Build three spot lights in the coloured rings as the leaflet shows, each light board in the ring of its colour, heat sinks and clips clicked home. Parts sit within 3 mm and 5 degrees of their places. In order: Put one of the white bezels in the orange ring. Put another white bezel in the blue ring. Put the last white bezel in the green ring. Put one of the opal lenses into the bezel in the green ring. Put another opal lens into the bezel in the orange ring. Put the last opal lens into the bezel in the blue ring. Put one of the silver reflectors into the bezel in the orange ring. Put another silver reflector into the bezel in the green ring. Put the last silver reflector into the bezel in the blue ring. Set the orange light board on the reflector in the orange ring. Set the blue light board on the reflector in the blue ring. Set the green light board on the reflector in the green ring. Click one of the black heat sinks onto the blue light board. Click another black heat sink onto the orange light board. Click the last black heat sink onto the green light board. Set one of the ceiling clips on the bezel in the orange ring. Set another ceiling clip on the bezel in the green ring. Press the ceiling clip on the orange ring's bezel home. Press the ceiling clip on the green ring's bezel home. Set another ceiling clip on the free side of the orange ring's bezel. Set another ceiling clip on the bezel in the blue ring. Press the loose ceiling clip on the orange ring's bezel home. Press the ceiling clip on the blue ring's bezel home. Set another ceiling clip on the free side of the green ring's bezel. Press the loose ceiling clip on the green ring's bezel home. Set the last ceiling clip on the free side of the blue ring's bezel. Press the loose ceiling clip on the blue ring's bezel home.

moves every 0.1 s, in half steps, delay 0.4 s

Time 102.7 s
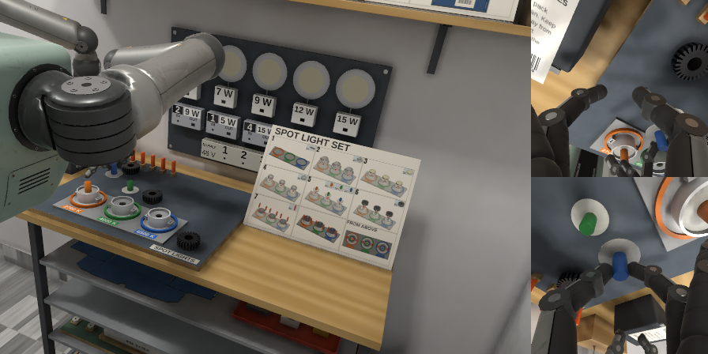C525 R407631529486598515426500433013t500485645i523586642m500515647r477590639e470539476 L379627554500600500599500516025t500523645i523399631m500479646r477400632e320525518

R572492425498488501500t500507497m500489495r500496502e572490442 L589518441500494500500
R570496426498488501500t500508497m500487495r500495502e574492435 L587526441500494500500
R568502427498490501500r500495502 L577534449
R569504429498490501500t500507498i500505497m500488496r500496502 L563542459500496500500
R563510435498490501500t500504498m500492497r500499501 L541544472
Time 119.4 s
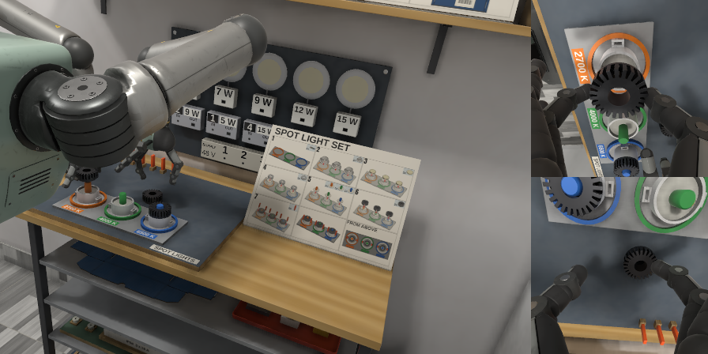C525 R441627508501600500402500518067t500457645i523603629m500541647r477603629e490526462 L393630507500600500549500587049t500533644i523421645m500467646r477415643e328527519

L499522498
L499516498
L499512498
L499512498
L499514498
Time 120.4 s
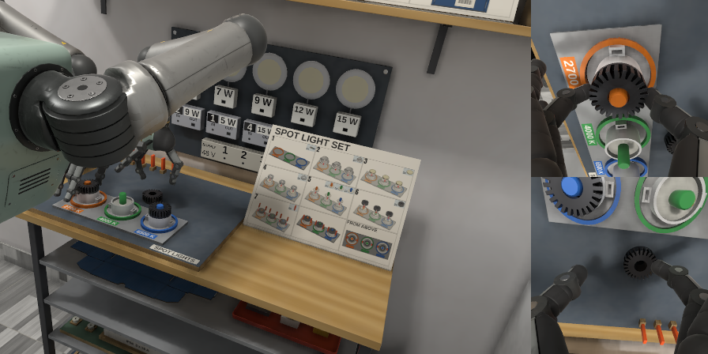C525 R441627508501600500402500518067t500457645i523603629m500541647r477603629e490526462 L393640507500600500549500587049t500533644i523421645m500466646r477415643e330533521

L497522497
L497510497e506500500
L497502497
L499496496502494499500
L499492496
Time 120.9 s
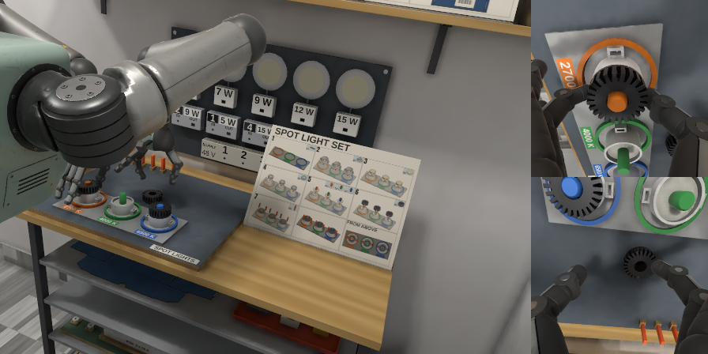C525 R441627508501600500402500518067t500457645i523603629m500541647r477603629e490526463 L394642507500600500549500587048t500531643i523423645m500465644r477415643e330535522

L499494496502496499500
hold
hold
hold
L501500497t500479494m500534489r500498499
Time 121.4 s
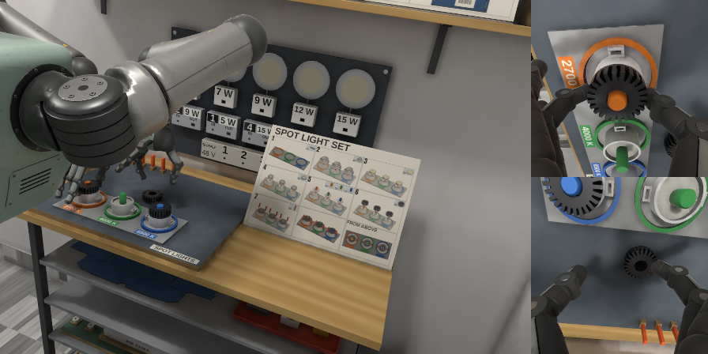C525 R441627508500600500402500518067t500457645i523603629m500541647r477603629e490526462 L394641507500600500547500588049t500532644i523423645m500465645r477415643e330534521

L501502497t500501500m500501500r500499500
L499500498m500500501
hold
Lt500499500m500500501r500501500
Lt500501500i500498499m500500499r500499500
Lt500505500i500495498m500496499r500498499
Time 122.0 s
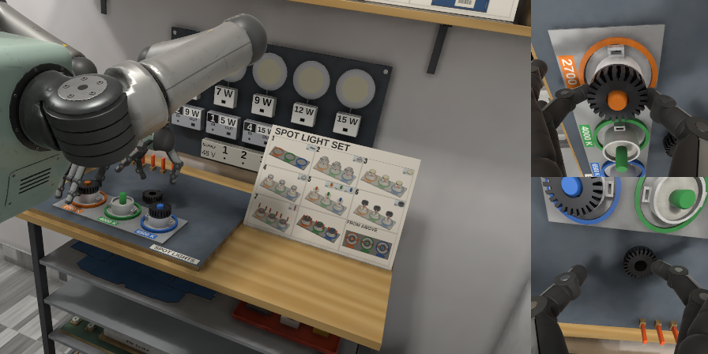C525 R441627508501600500402500518067t500457645i523603629m500541647r477603629e490526462 L394641507500600500546500589050t500533644i523423645m500465646r477415643e331534521

L499498498t500509501i500486492m500494500r500490493
L499490498i500483490r500487491
L499476498t500505501i500484490m500498501
L499462498i500488491m500501500r500491492
R500498500 L501452502i500493494r500494495
R495496508 L506450526i500497497m500501500
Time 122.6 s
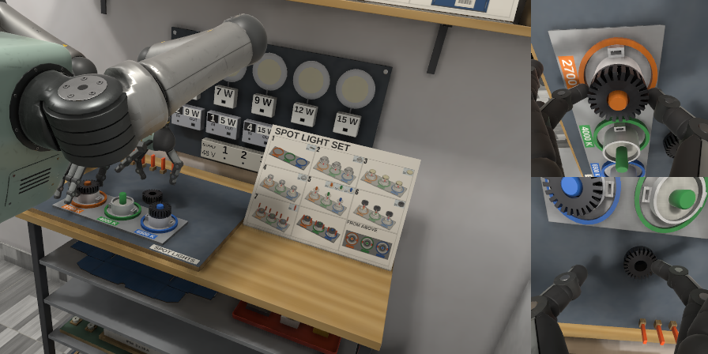C525 R441627508500600500402500518067t500457645i523603629m500541647r477603629e490526462 L394641507500600500546500589060t500538644i523417643m500460646r477412641e330534521

R486498520 L508458555500498500500i500496496
R479514536 L511470579500496500500i500496496e502486495
R477534545 L510482595498494501500e509488496
R481546539 L512488598500494500500e519498499
R487548527 L514492598502494499500e527506503
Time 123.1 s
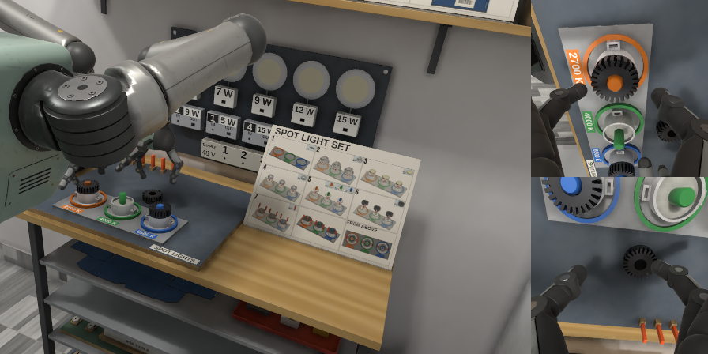C525 R441627508501600500402500518067t500457645i523603629m500541647r477603629e489526463 L394632508500600500547500589067t500543645i523402633m500459646r477399630e328528520

R492540512503500501500 L514496598e536510504
R496526501 L513498596500496500500i500496496e545514504
R501512497 L513500596502494499500e553516503
L514504599502494499500e563520502
L514508598502494499500
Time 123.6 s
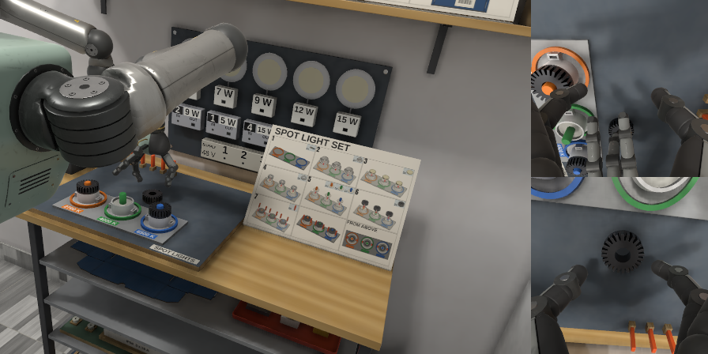C525 R436636519501600499402501518067t500457645i523603629m500541647r477603629e480533470 L397626535500600499542500591067t500543645i523402633m500459646r477398630e330526519

L512512594502494499500i500496496
L511518584
L509520569503496501500
L506520543
L503520520i500496497
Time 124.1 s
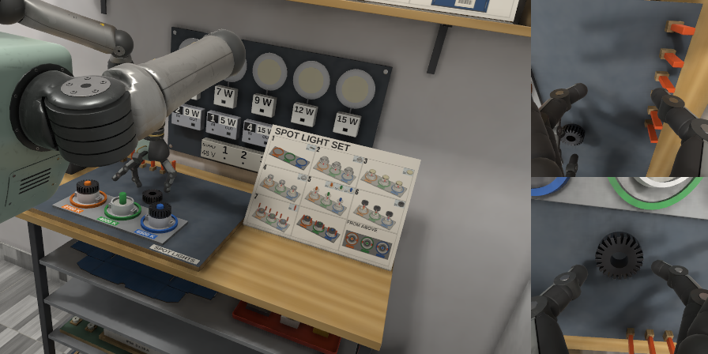C525 R435640520500600500402500518067t500457645i523603629m500541647r477603629e480535471 L401627563500600499538501593067t500543645i523403634m500459646r477398630e344530520

L500512504
hold
Li500496496
hold
Li500496497
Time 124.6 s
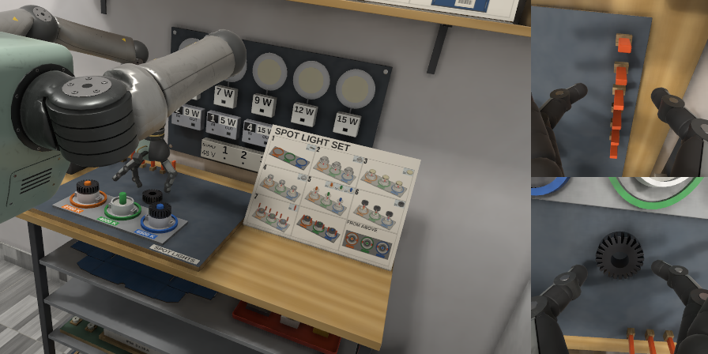C525 R436640520500600500402500518067t500457645i523603629m500541647r477603629e480535471 L403633579500600499535501594067t500543645i523403634m500459646r477398630e362541518

Li500497498
R499500498 L496498495i500496497
L495498493i500499499
hold
hold
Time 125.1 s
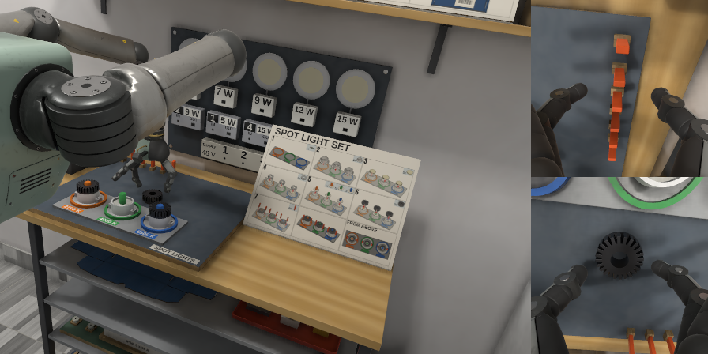C525 R435640520500600500402500518067t500457645i523603629m500541647r477603629e480535471 L403634579500600500535500594067t500543645i523400632m500459646r477398630e362542518

hold
R500508496
R500520494
R499524496
R499522498
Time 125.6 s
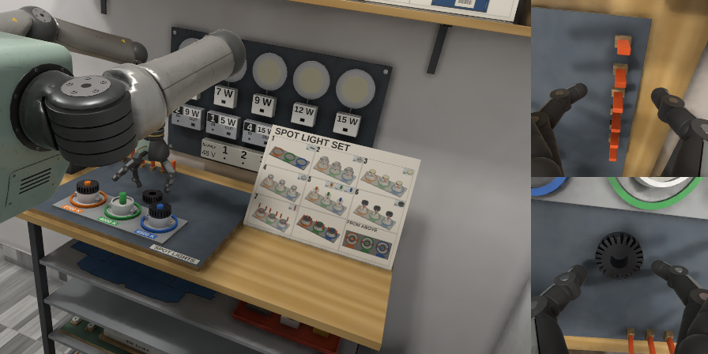C525 R435640520500600500402500518067t500457645i523603629m500541647r477603629e480535471 L403634579500600500535500594067t500543645i523398629m500459646r477398630e361541518

R499516498
R499510498
hold
hold
hold
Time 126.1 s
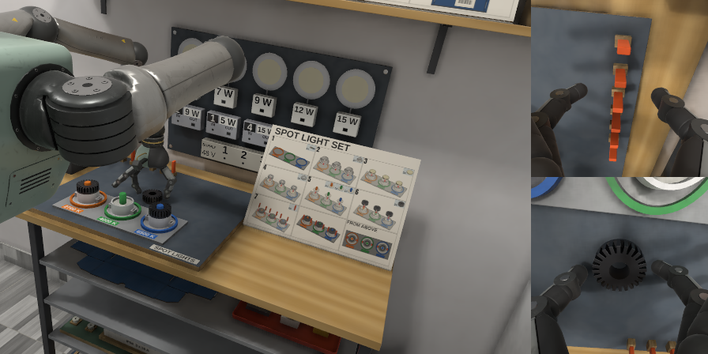C525 R435646519500600500402500518067t500457645i523603629m500541647r477603629e480538472 L403634579500600500535500594067t500543645i523398629m500459646r477398630e361541518

R499500498t500503500m500497500
Rt500505500m500495500
hold
Rt500505500m500495500
Rt500505500m500495500
Rt500505500m500495500
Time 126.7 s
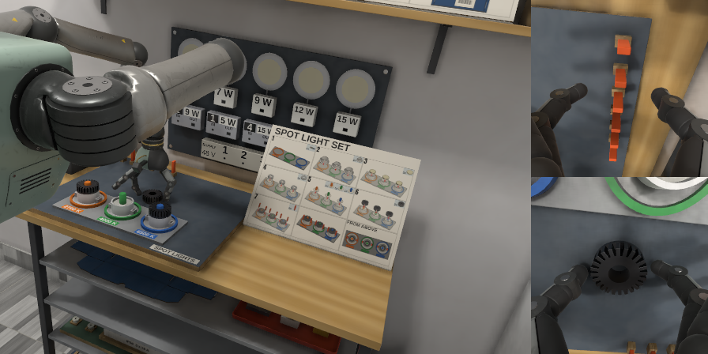C525 R435647519500600500402500518064t500458645i523603629m500540647r477603629e480539472 L403634579500600500535500594067t500543645i523398629m500459646r477398630e361541518

Rt500507499i500499501m500489498r500499501
Rt500523494i500495504m500466488r500495504
R501490497t500537486i500494505m500447473r500494505
R500480496t500541483i500494505m500444467r500494505
R497464493500496500500t500542482i500494505m500443466r500494505
R493452488500488500500i500494505r500494505
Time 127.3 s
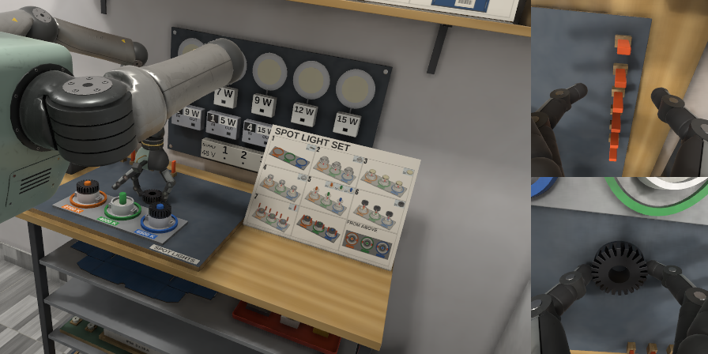C525 R435647519500600500402500518053t500463645i523602629m500534647r477602629e479539472 L403634579500600500535500594067t500543645i523398629m500459646r477398630e361541518

R486444475500474500500i500493505r500493505
R478440464500458500500i500493504r500493504e498450488
R471444453497446499500i500496503r500494504e493448488
R467452446497438499500i500495503r500493504e491454488
R463464443500434500500i500495503r500493504e492464490
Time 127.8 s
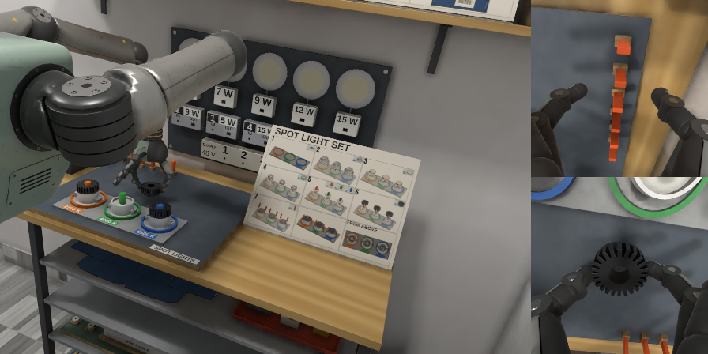C525 R434639518500600501401500511049t500465644i523594637m500533646r477593637e481535471 L403634579500600500535500594067t500543645i523398629m500459646r477398630e361541518

R464474445500436500500i500498501r500496502e491470493
R468488450498444501500i500498501r500497501e489482498
R475500458498452501500e492494501
R484514474500470500500i500498501r500497501e491504505
R491520486500486500500i500498501r500497501
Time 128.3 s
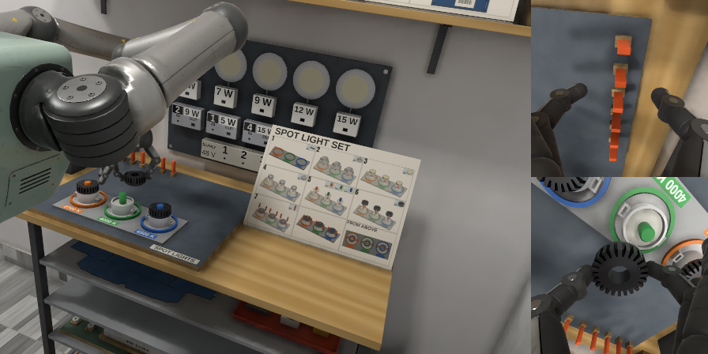C525 R427627506500600501407500463049t500465644i523586642m500533646r477584643e480522467 L403634579500600500535500594067t500543645i523398629m500459646r477398630e361541518

R497514493
R501504497500498500500
Ri500498501
hold
L499500496t500498500m500502500
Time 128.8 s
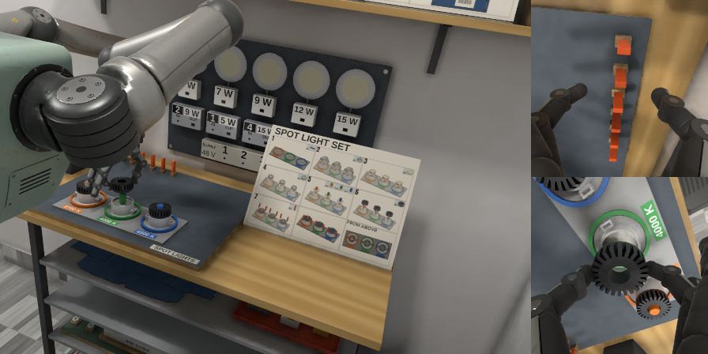C525 R420629497500600500427500431049t500465644i523583643m500533646r477579644e477520467 L403634579500600500535500594067t500543645i523398629m500459646r477398630e361541518

R499504498 L500508496t500495500m500505500
R499510498 L500516496t500492500m500509500
R499518496 L499520498t500489500m500511500
R499522496 L499518498t500488500m500512500
R499524498 L499516496t500488500m500512500
R499524498 L499508496t500488500m500511500
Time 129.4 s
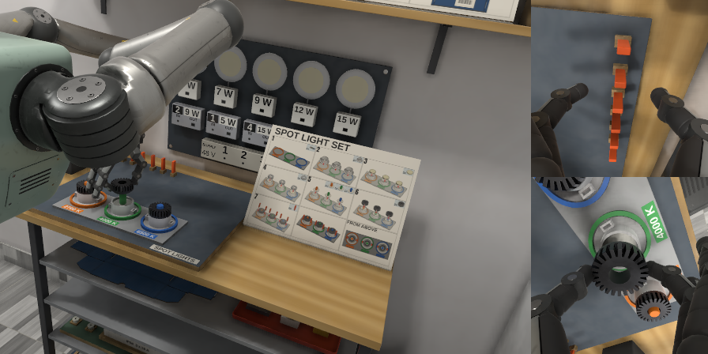C525 R421629497500600500428500431049t500465644i523581644m500533646r477578645e477521468 L403634579500600500535500594065t500543645i523398629m500459646r477398630e362542518

R499518498 L499502496t500494498i500501500m500507498
R499512498 Lt500481494i500503503m500526490r500502502
R499512498 Lt500498500i500499499m500501501r500500499
R501514497 L498498494t500493498i500500501m500507498r500501500
R501516497 Lt500503502i500499499m500491504r500498498
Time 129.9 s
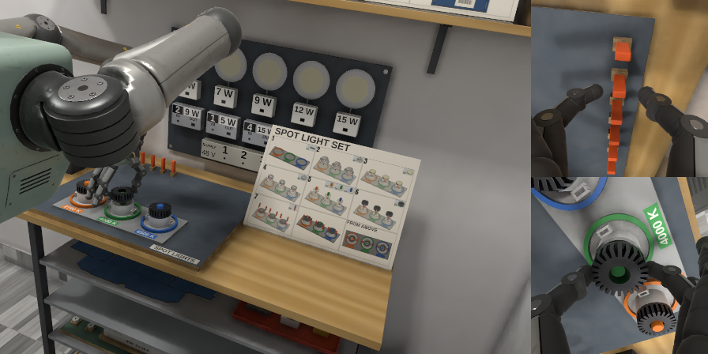C525 R420636497500600500428500431049t500465644i523581644m500533646r477578645e477525470 L403639579500600500535500594032t500527645i523398629m500477647r477398630e363545518

R499524498 Lm500494502r500498498
R499532498 Lr500498498
R501538497 Lr500497498
R501534497 Lr500497498
R501524497 Lr500496496
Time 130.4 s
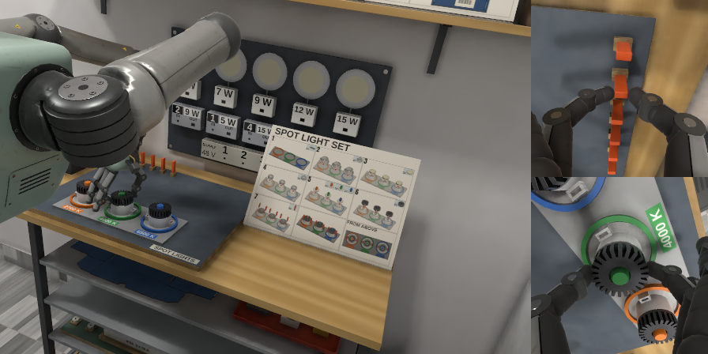C525 R420639497500600500428500431049t500466644i523581644m500533646r477578645e477527470 L403639579500600500535500594013t500518643i523399631m500487644r477401633e363545518

R500514496i500499500m500443469
R500504496 Lr500497497
R501498497500504500500
R503492497500506500500i500497501m500443468 Lr500496496
Re496492500 Lr500496496
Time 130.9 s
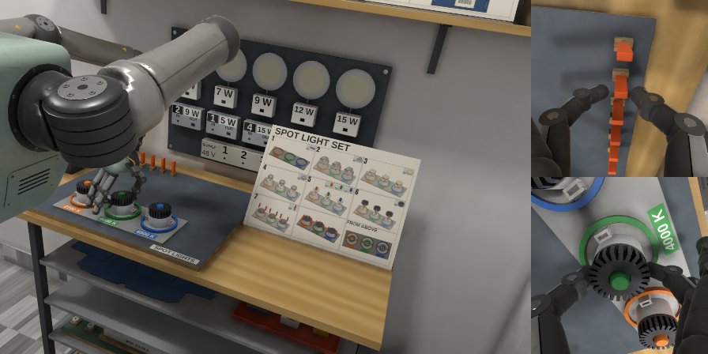C525 R420641497500600500428500431049t500466643i523581644m500533644r477578645e477529471 L403639579500600500535500594022t500520645i523397629m500481646r477400631e363546518

hold
Lr500496496
hold
Rt500531490m500453479 Lt500498500m500501500r500497497
R499500498t500511498m500482496 L499500496t500495500m500505500
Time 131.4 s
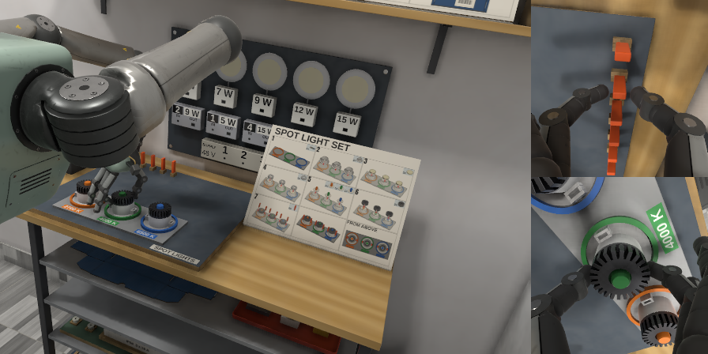C525 R421640497499600500426499433049t500466644i523579645m500533645r477578645e477528470 L404640579500600500535500594022t500520645i523397629m500481646r477401632e363545518

R499502498t500499500m500500501
L498500494t500495500m500505500
Rm500501500 Lt500495500m500505500r500496496
Rt500501500 Lt500495500m500505500
Rt500498500m500502500 Lt500496499i500501500m500506498
Rt500494500i500508496m500505500r500508496 Lt500489495i500504503m500518491r500498499
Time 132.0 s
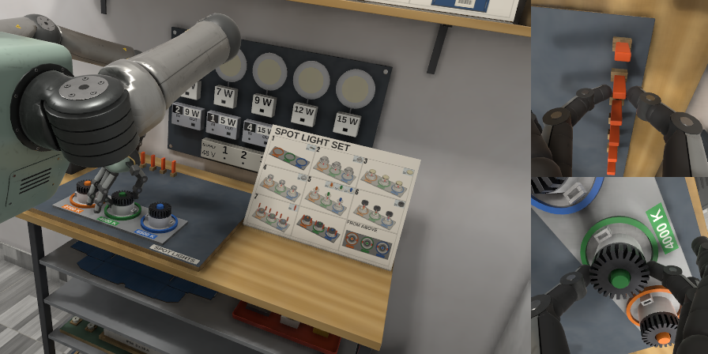C525 R421640497500600500426500433053t500464644i523578645m500534646r477578645e477528471 L404640579500600500535500594014t500517645i523397629m500485647r477402633e363545518

R499498498t500493500i500516491m500506500r500514493 Lt500482491i500506505m500528484r500502501
R499488498t500495501i500517490m500504500r500514492 Lt500481490i500506505m500530483r500505504
R499476498t500498501i500516490r500513491 L499496496t500480490i500506505m500530483r500506505
R501462497i500510493r500512491 L499488496i500506505r500507505
R503452501i500507494 L498478494i500507504
R509454524503496501500 L499464487i500507504
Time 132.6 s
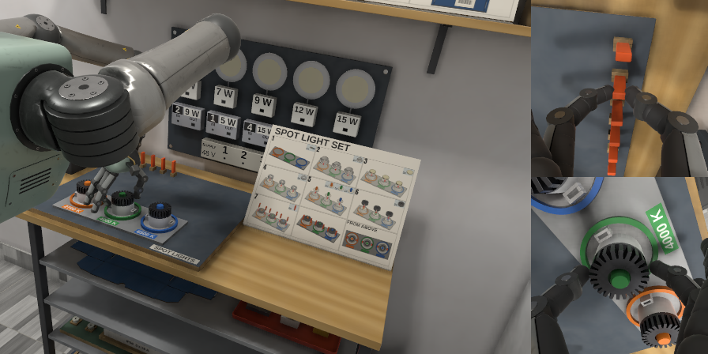C525 R421640497500600500426500433064t500459644i523588640m500540646r477588640e477528471 L403640579500600500535500594008t500513645i523402633m500488646r477403634e363545518

R515458550505490502500i500502498r500502498 L498454477i500507504r500505503
R523470572507486502500r500501499 L496456456i500507504r500506503
R529480587508482503500i500501499e496494500 L496458433i500507504
R529490592508482505500e491498504 L497462413497500499500i500507504r500505502
R529492594508482505500e488508509 L497466403i500506503r500505502
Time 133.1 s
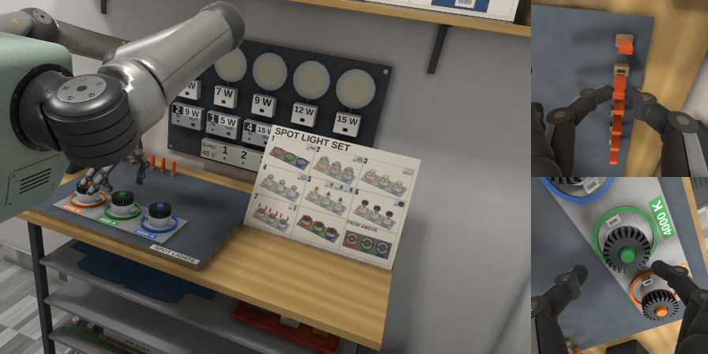C525 R422629501499600501428500431066t500457645i523601630m500541646r477601630e478522468 L404634578500600500535500594007t500513644i523412640m500488646r477411640e361542518

R531494593510480503500 L497472396498498501500r500505502
R531498593510480505500 L499476396e463474497
R530502591508482505500 L499482396496500501500e474470493
R531504593510482505500 L498486394e478476493
R529508594510482505500 L496490394496500501500
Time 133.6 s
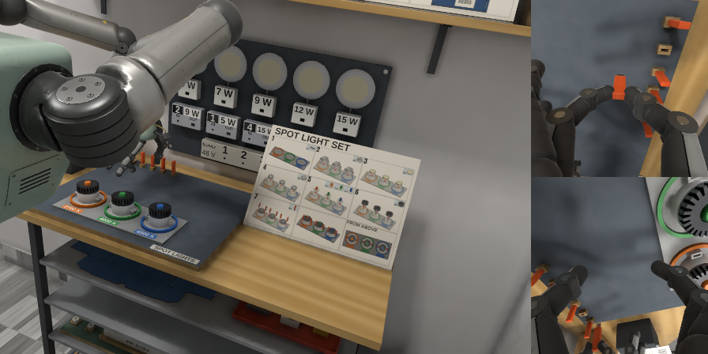C525 R430625526494600508440503420066t500457645i523602629m500541646r477602629e477520468 L403624557500600500535500594007t500513644i523421645m500488646r477419644e344530520

R527510588510482505500 L497492396496498501500
R524514581510484503500 L499494396
R520520563508488503500e459562526 L499498397e505478492
R512524538505492502500e471560520 L499506406e514476491
R508522516e482546513 L498512422496500501500e515496499
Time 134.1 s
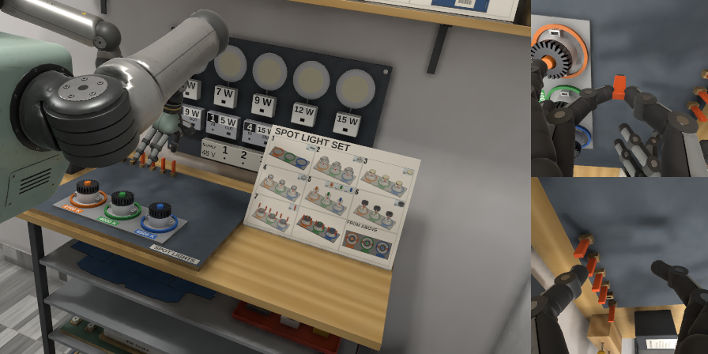C525 R438627552488598514455507411066t500457645i523602629m500541646r477602629e470527473 L402620529499600498534502594007t500513644i523422645m500488646r477422645e334523518

R504512505 L500518449e512512504
L501522474
L500514489
hold
hold
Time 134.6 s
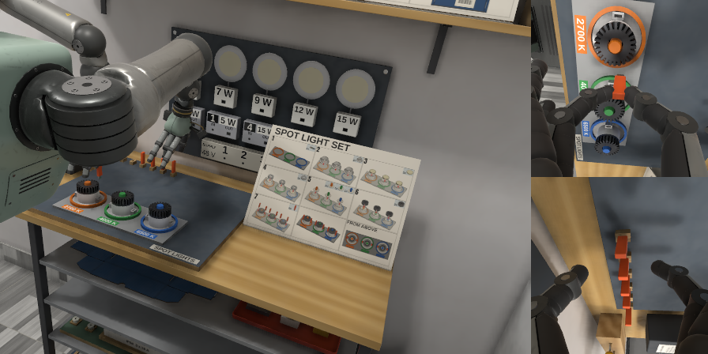C525 R442633565484597517463510408066t500457645i523602629m500541646r477602629e462540478 L401622505499600497533503594007t500513644i523422645m500488646r477422645e335520517

hold
hold
L500498500
R500498494 L501498502
hold
hold
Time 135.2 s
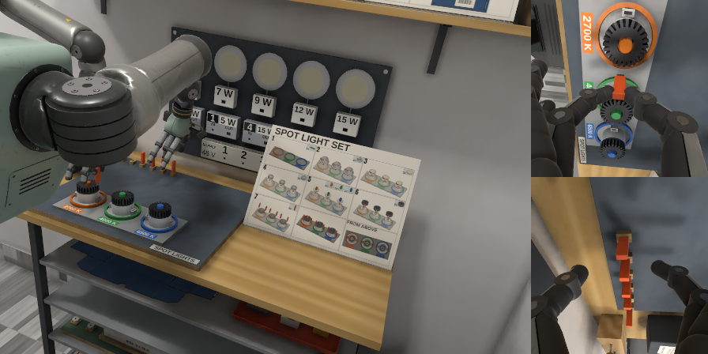C525 R442633565485597517463510408066t500457645i523602629m500541646r477602629e462541478 L402624503499600496533504594007t500513644i523422645m500488646r477422645e336521518

hold
R500508496t500503500m500496500 L499512498
R503518497t500507500m500493500 L498526501
R503522497500498500500t500510500m500490500 L498532501
R501520497t500512500m500489500 L498530501
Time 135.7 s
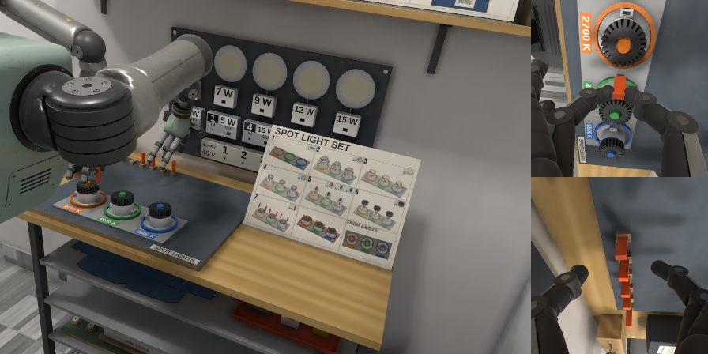C525 R442633565485597517463510408066t500457645i523602629m500541646r477602629e462540478 L402624504499600496533504594007t500513644i523422645m500488646r477422645e336521518

R499514496t500512500m500488500 L497526497
R499510496t500512500m500488500 L497518499
Rt500502500m500497500 L499512498
Rt500509498i500498502m500488497r500497503 L501508497
Rt500502500i500501500m500498500r500501500 L501506497
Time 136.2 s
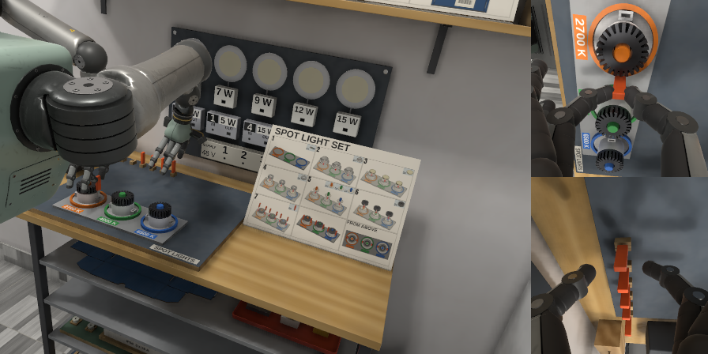C525 R443637565484597517463510407048t500466645i523602629m500532646r477602629e462543479 L401631504499600496533504594007t500513644i523422645m500488646r477422645e337526519

Rt500505500m500497501 L501506497
Rt500505499i500499501m500494499r500500499 L501506497
R500498496t500513496i500494505m500481493r500497502 L499504498
Rt500501500i500499500m500501500r500501499 L499502498
Ri500502498
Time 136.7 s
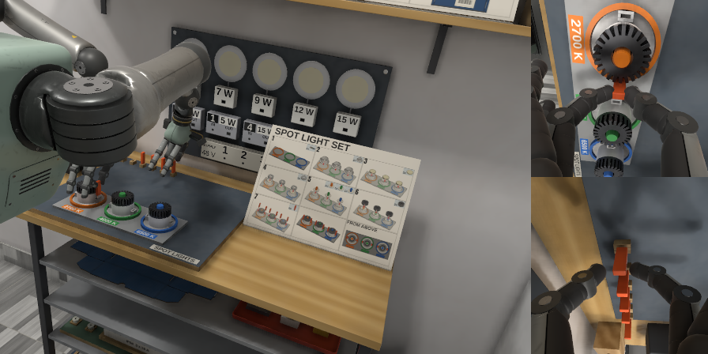C525 R442639565485597517463510408023t500477644i523602630m500518645r477602630e462545479 L401635504499600496533504594007t500513644i523422645m500488646r477422645e338528520

Rt500496502m500509503r500504497
Rt500498501r500504496
Rt500500501m500500501 Lt500485493m500524488
Rt500504500m500495500 L501500497t500495498m500508497
R500500496t500505500 L501502497t500501500m500500501
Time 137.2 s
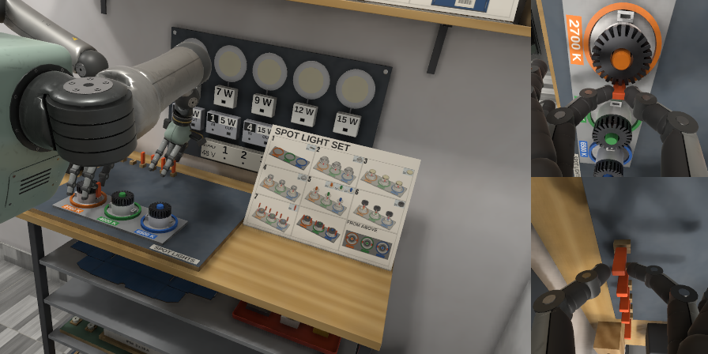C525 R443639565485597517463510408016t500481644i523600631m500515645r477599633e462544479 L401636504499600496533504594007t500513644i523422645m500488646r477422645e338529520

Rt500505500m500494500 Lm500499500
Rt500505500m500495500 Lt500501500
Rt500505500m500495500 L499498498m500500499
R500496496t500504498i500499501m500493497r500500501 L499496498t500503499m500498499
R500488496t500511495i500496504m500481491r500497503 L499488498t500506500i500492496m500496500r500492496
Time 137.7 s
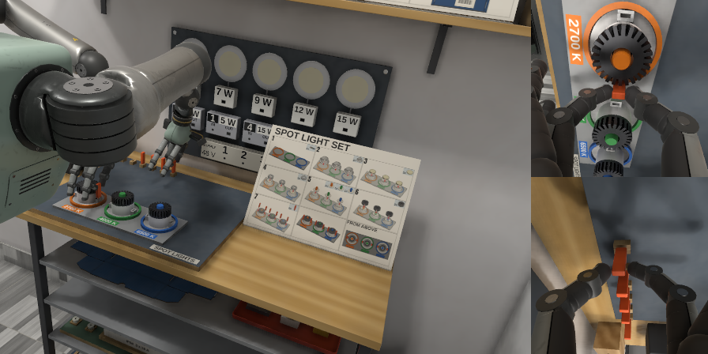C525 R443639565485597517463510408015t500483645i523603629m500515647r477602629e462544479 L401636504499600496533504594011t500514645i523422645m500486647r477422645e338529520

R500476496t500518491i500494505m500471484r500494505 L499480496i500486492m500496500r500487493
R499462485t500520490i500494505m500470483r500494505 L497478486i500486492r500486492
R497454471t500520490i500494505m500470483r500494505 L493480477i500487491r500487492
R494452445496500501500i500494505r500494505 L493488475i500488492r500490493
R489458421494500502500t500519491i500493505r500493505 L494496479i500491493r500491493
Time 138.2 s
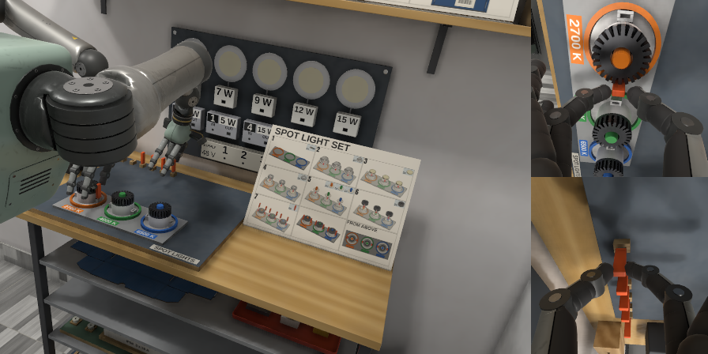C525 R443638565484597517463510407009t500485645i523602630m500513647r477602629e462544479 L401635504499600496533504594016t500517644i523421645m500484646r477420644e338529520

R486466407494500502500i500494504r500493505 L497504486i500494495r500494495
R486472396494500502500r500494504 L500510494i500497497
R484476391493500503500i500495503r500494504e561470458 L501516497i500498498e510506503
R482480391493500503500e553476460 L499522498r500499499
R482486391493500503500i500495503r500498501e551482459 L497528497
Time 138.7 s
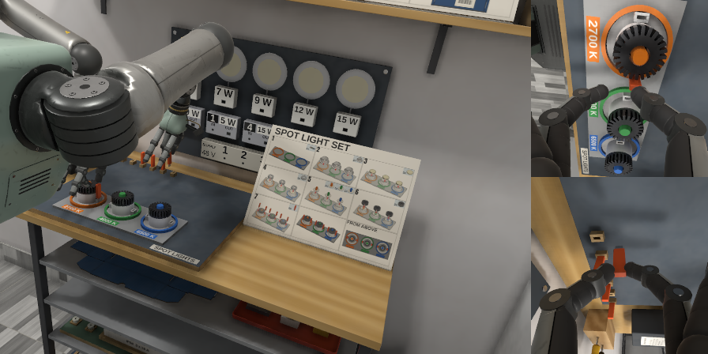C525 R441627554484597515463508407008t500487644i523593637m500512646r477593637e473533473 L400632500499600496533504594022t500521645i523401632m500481646r477402633e336527519

R483492393493500503500e545490461 L496530495t500503502
R483496393493500503500e541492463 L495530493t500504503
R484500395493500503500i500498501r500498501 L495524491t500506505
R484502403493500503500 L494504489t500508505
R485508416 L494482489t500508506
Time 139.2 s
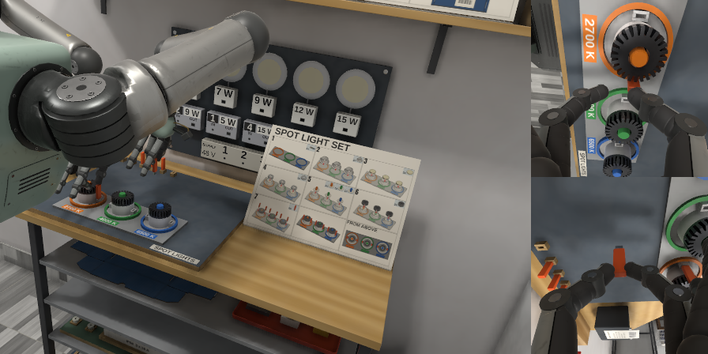C525 R435621522482598510463503407008t500487644i523585642m500512646r477585642e491524461 L400634500500600498533502594018t500517642i523398629m500481646r477398629e337527520

R488516440494500502500 L497482493t500507504
R492520462 L499488496t500501501
R497518482i500498501r500498501 Lt500498499
R498516494 Lt500497498
R497512499 Lt500497498
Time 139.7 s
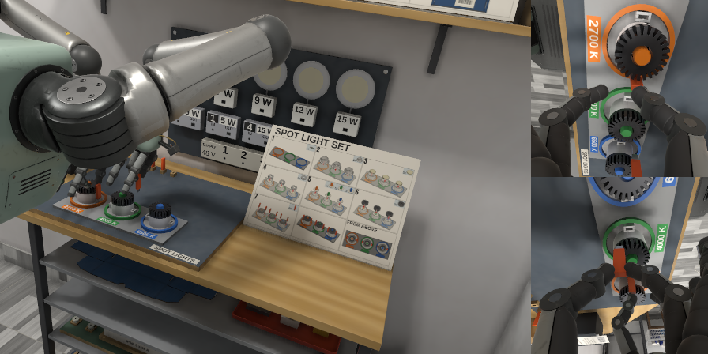C525 R431622496480598506463498407008t500487644i523583643m500512646r477583643e501524452 L400632499499600497533503594024t500523646i523398629m500481646r477398629e337526519

R499508498
hold
R499500498
hold
hold
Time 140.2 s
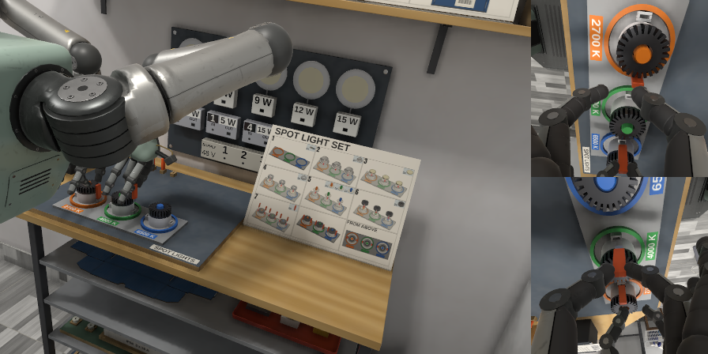C525 R430627493479598504463496407008t500487644i523581644m500512646r477582644e502527452 L400631499499600496533504594023t500521645i523398629m500481646r477398629e337526519

hold
hold
R498500501
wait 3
R494512500502500495500 L498490501
R490526502505498492500e475502524 L498482505
R491526499 L497478520502500499500
R497518497501500497500 L497478542
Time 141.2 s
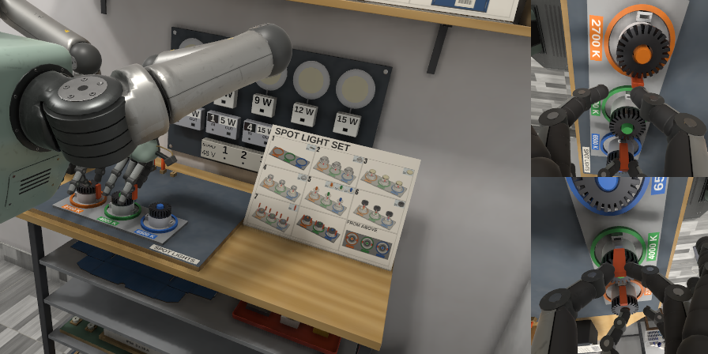C525 R430627493479598504463496407008t500487644i523581644m500512646r477582644e502528453 L399631499499600496533504594022t500521645i523398629m500481646r477398629e336526519

R499512498 L495480564502500499500
R498508501 L494484579502500499500e481490496
R496508500 L493490593504500499500e489492498
R495508498 L492492602
R497506499 L492496604504502499500
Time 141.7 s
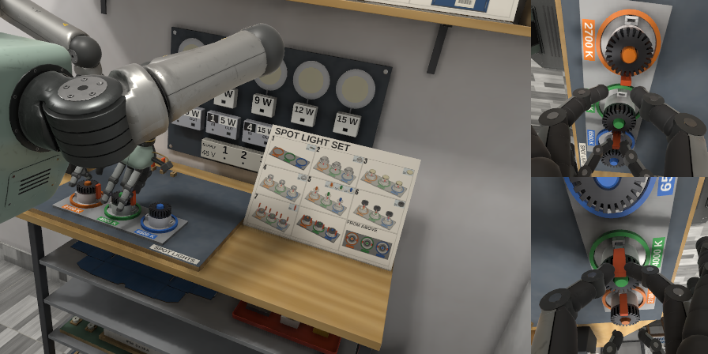C525 R429632493483598506463499407008t500487644i523581644m500512646r477582644e499529457 L399627502499600497533503594022t500521645i523398629m500481646r477398629e334524518

R500504500 L492498604504502499500
R499502498 L492500604506500498500
R499500498 L494502601
L494504601504500500500
L494506601506502500500e539514502
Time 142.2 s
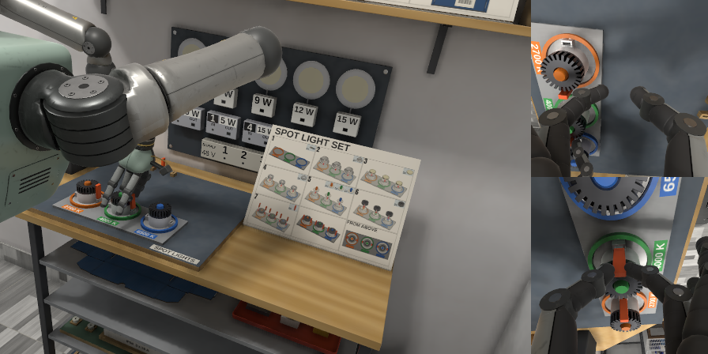C525 R429635494483598506463499407008t500487644i523581644m500512646r477582644e498530458 L397624530500600499534501594022t500521645i523398629m500481646r477398629e330523518

L494512601506502498500
L493514599e548542507
L491520589504500499500e552550508
Rm500469482r500499500 L494524573e555550503
L496526546504500500500e541546501
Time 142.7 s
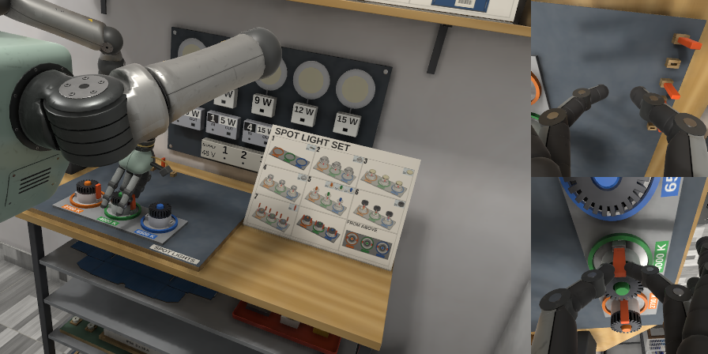C525 R429636494483598506463499407008t500487644i523581644m500512646r477582644e498531458 L396626559501600502535498594022t500521645i523398629m500481646r477398629e336526519

L499524520e522538502
Rr500498501 L498512505e511524502
hold
hold
L500500496
